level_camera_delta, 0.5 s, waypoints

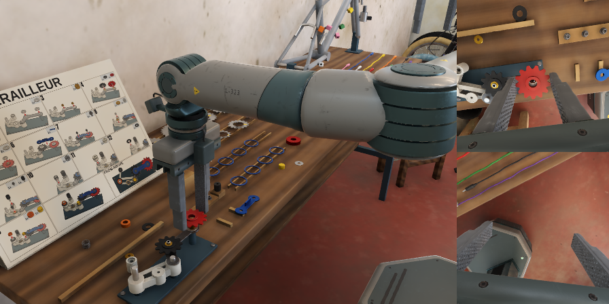R 713 314 1543, 0 100 0, 93 0 37, 128. L -69 471 655, 0 100 0, 56 0 83, 54. Base. Camera 1323, 0 46 89, 100 0 0

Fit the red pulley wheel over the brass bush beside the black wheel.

R500500501500499499500 L500508500500499500495 B500500500
